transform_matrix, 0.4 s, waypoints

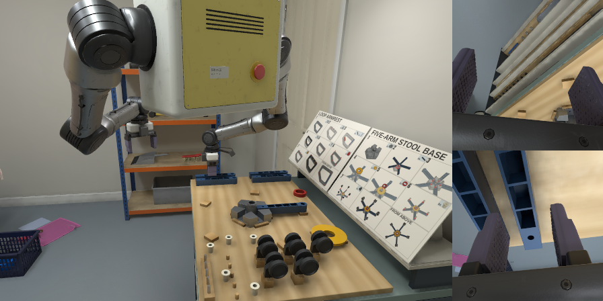R 474 -334 910, 0 0 -100, -87 49 0, 44. L 531 -15 1076, 0 0 -100, 0 -100 0, 94. Base. Camera -571 409 1406, 75 -60 -29, -62 -78 1
right matrix: -0.494 -0.869 0.000 0.474 -0.869 0.494 0.001 -0.334 -0.001 0.000 -1.000 0.910; gripper: 0.044
left matrix: 1.000 0.000 0.001 0.531 0.000 -1.000 0.001 -0.015 0.001 -0.001 -1.000 1.076; gripper: 0.094
base: 0.000 0.000 0.000

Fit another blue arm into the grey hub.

right matrix: -0.495 -0.869 0.005 0.480 -0.869 0.495 -0.004 -0.335 0.001 -0.006 -1.000 0.864
left matrix: 1.000 0.000 0.000 0.530 0.000 -1.000 0.000 -0.016 0.000 0.000 -1.000 1.075
